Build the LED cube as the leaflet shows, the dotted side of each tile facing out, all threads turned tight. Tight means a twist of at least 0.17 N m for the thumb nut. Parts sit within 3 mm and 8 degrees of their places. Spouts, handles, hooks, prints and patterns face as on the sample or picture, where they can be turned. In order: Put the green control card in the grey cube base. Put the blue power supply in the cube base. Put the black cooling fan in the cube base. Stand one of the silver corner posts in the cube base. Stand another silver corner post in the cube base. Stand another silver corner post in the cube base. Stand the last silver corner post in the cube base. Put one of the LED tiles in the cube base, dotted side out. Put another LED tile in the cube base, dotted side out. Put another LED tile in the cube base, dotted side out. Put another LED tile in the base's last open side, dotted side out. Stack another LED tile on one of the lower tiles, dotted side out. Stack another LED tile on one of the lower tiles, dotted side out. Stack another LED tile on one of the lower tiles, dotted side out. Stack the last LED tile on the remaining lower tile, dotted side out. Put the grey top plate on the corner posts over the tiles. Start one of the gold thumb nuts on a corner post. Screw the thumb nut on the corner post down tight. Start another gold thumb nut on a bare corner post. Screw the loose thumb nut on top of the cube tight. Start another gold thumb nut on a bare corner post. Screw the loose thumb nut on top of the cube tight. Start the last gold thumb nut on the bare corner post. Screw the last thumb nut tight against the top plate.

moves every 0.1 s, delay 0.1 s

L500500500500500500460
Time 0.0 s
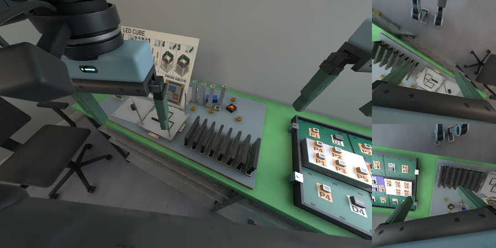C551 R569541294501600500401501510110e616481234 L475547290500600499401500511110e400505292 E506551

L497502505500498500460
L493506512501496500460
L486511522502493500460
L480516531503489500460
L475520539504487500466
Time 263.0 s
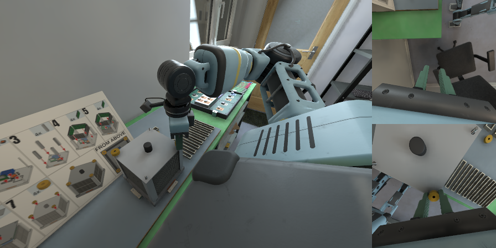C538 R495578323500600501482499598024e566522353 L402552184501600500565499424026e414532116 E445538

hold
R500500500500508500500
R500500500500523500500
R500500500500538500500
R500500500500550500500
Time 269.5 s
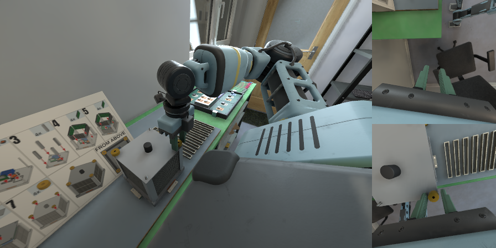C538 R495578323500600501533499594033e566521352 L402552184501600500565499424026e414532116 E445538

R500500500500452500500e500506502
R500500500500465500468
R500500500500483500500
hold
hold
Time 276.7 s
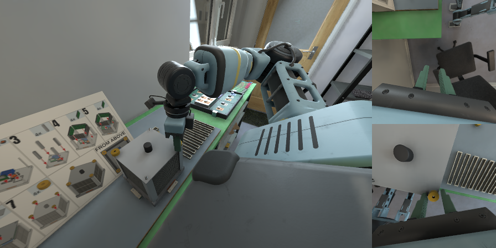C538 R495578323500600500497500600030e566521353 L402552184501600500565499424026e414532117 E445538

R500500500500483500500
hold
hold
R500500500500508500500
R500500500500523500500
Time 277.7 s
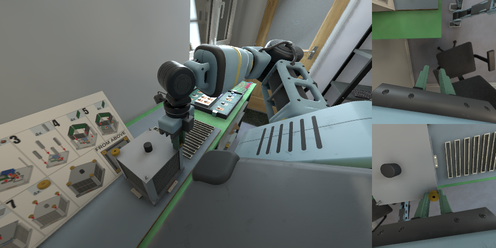C538 R495578323500600500570500572022e566520352 L402552184501600500565499424026e414532117 E445538

R500500502500561500500
R500500502500561500500e501497499
R501500502500561500500
R501500502500561500500
R501500502500561500500e502497499
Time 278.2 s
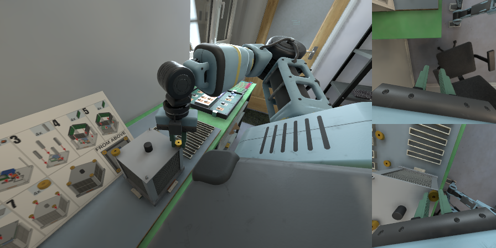C538 R495578323500600500598500479022e566518352 L402552184501600500565499424026e414532117 E445538

R502500502500561500500
R502500502500561500500
R502500502500561500500
R503500501500561500500e501497498
R503500501500561499500
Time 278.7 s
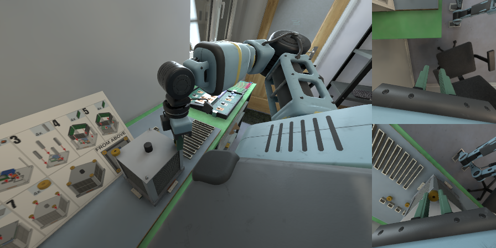C538 R495578323499600501524501403022e567515350 L402552184501600500565499424026e414532117 E445538

R503500501500561499500
R503500500499561500500
R503500500499560500500e502495497
R503500500499560500500
R502500499499561500500e500494497
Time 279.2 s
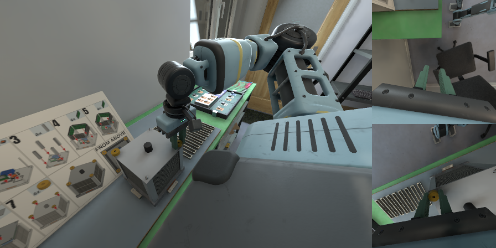C538 R495578324499600501417500445022e567511348 L402552184501600500565499424026e414532116 E445538

R502500499499561500500
R502500499499561500500
R501500499499561500500e501492496
R501500499499561500500
R501500499499557501500
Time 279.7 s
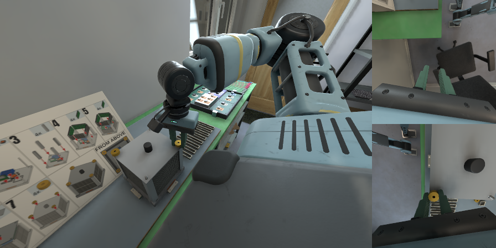C538 R495578324500600501414500551022e566506346 L402552184501600500565499424026e414532116 E445538

R500500499500548501500
R500500499500534500500
R500500500500517500500
hold
hold
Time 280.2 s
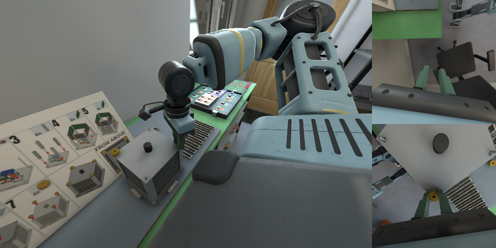C538 R495578324500600501451499587022e566503344 L402552184501600500565499424026e414532117 E445538

R500500500500500500511
hold
hold
hold
R499500500500498500500
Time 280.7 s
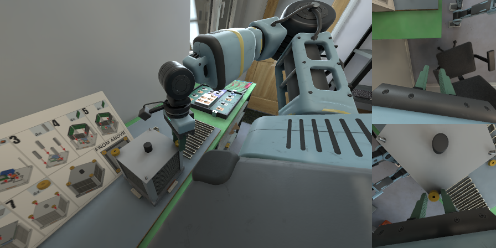C538 R495578324500600501451499587033e566502344 L402552184501600500565499424026e414532117 E445538

R499500500500485500500
R500500500500470500500
R501500500500455500500
R501500500500445500500e502514507
R500500500500440500500
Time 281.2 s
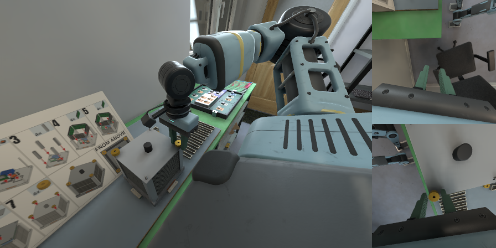C538 R495578324500600501410499543033e566506346 L402552184501600500565499424026e414532117 E445538

R500500500500440500500
R500500500500440500500
R500500500500439499500e499510505
R500500500500439500500
R500501500500439500500
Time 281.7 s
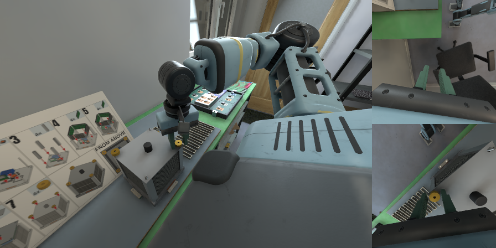C538 R495578324500600500422500437033e567512349 L402552184501600500565499424026e414532116 E445538

R500500500501439500500
R500500500501439500500
R500500500500440500500e500509504
R501500500500440499500
R500500500500439500500
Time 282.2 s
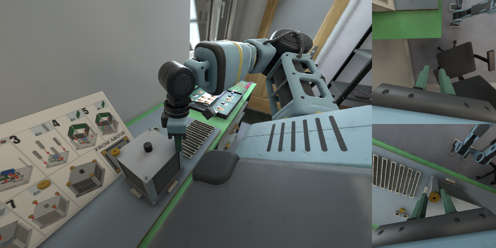C538 R495578324500600500511500401033e567515350 L402552184501600500565499424026e414532117 E445538

R500500500500439500500
R500500500500439500500e498507502
R500500500501439500500
R500500500500440500500
R500500500500440500500
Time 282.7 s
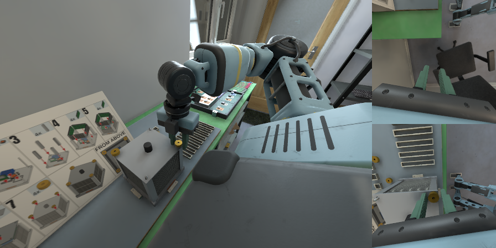C538 R495578324500600501598500478033e567518351 L402552184501600500565499424026e414532116 E445538

R500500500500439500500e500508503
R500500500500439500500
R500500500500439500500
R500500500501439500500
R500500500500439500500
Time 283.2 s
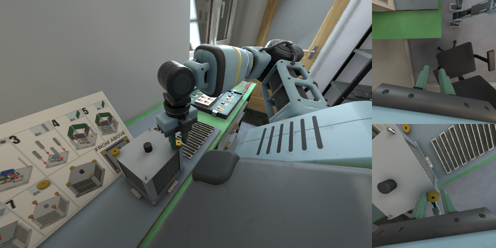C538 R495578324500600501562499578033e566520352 L402552184501600500565499424026e414532116 E445538

R500500500500441500497
R500500500500448500500e501508503
R500500500500457500470
R500501500500474500500
hold
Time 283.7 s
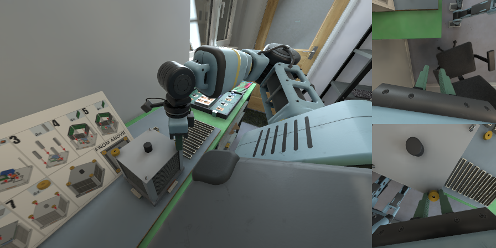C538 R495578324500600501483499599024e566523353 L402552184501600500565499424026e414532117 E445538

hold
R500501500500502500500
R500501500500514500500
R500501500500530500500
R500501501500546500500
